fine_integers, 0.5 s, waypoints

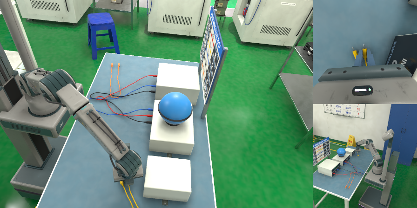R 583 -291 15, -9 22 -97, 92 40 0, 12. Base. Camera 714 -713 904, -7 71 -71, 98 18 7
58320,-29093,1526,-16048,-24558,-2012,1188,0,0,0

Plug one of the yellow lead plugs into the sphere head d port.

58320,-29093,3526,-16084,-24574,-1941,23,24,0,-8
